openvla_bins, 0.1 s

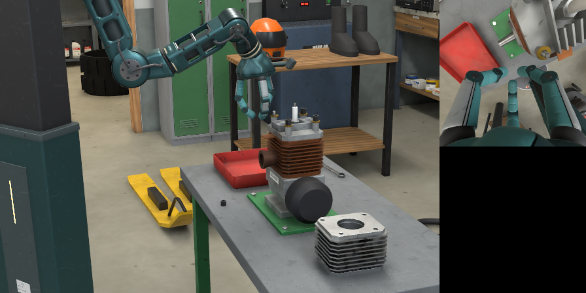R 102 -88 1707, 10 96 25, -67 25 -70, 21, tips 0 -19 152, 16 9 152, -16 9 152. Base. Camera 664, -3 -95 -30

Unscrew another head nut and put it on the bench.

142 120 120 129 128 132 38 128 128 128 128 128 128 128 128 128 128 128 128
